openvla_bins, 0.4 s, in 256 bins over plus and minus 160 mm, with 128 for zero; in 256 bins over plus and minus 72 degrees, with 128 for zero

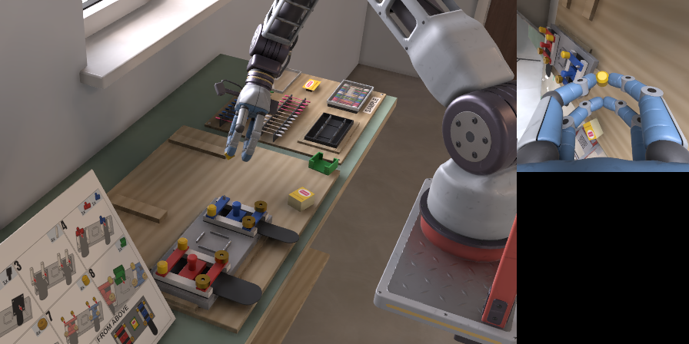R -42 -40 1503, -27 95 -16, -20 10 97, 12, tips 18 -15 146, 18 14 146, -18 6 144, -18 -7 144. Camera 899, 6 -83 -56

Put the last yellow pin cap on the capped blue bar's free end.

118 156 92 144 59 139 1 128 128 128 128 128 128 128 128 128 128 128 128
